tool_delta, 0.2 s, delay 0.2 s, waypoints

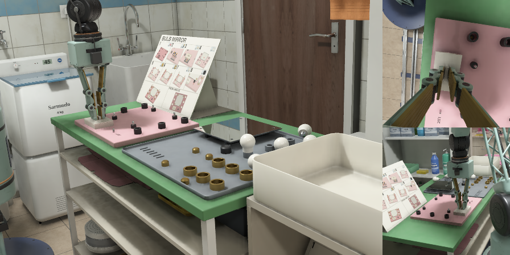R -340 368 1548, 0 100 0, 85 0 53, 13. Base. Camera 430, -2 27 96, 100 7 0

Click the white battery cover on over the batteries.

R500500491500500500509 B500500500
